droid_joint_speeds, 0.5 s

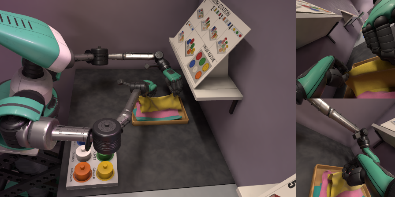R joints 105 13 -95 85 -102 33 -163, 557 187 884, 13 25 -96, 44 85 28, 0, tips 15 44 122, 20 57 125, 4 55 124, -13 52 121, -28 54 110. L joints 83 39 -57 52 121 -60 -67, 716 203 882, 23 -38 -90, -43 79 -45, 0, tips 14 -45 122, 21 -56 126, 4 -56 124, -13 -52 122, -27 -54 109. Torso joints 158. Base. Camera 390 -809 1694, 14 76 -64, 99 -10 10

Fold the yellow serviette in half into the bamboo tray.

[-0.04, 0.10, -0.02, 0.08, -0.03, -0.04, -0.02, 1.00, 0.000, 0.000, 0.000, 0.000, 0.000, 0.000, 0.000, 0.000, 0.000, 0.000, 0.000, 0.000, 0.000, 0.000, 0.000, 0.00, -0.03, -0.05, 0.04, -0.08, 0.04, 0.08, 1.00, 0.000, 0.000, 0.000, 0.000, 0.000, 0.000, 0.000, 0.000, 0.000, 0.000, 0.000, 0.000, 0.000, 0.000, 0.000, 0.000, 0.000, 0.000, 0.000]
